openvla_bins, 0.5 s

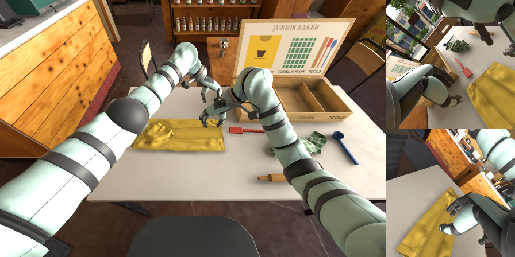R 71 -14 536, 0 60 80, -100 -2 1, 30, tips 12 18 105, 18 60 105, 4 61 105. L 73 -118 614, 0 60 80, -100 -1 1, 30, tips 12 -18 104, 18 -61 105, 3 -60 105. Base. Head 0 46. Camera 1355, 0 -59 -80

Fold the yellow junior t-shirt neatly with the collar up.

127 128 128 128 128 128 96 128 128 128 128 128 128 128 128 128 127 128 128 128 128 128 94 128 128 128 128 128 128 128 128 128 130 82 127 128 128
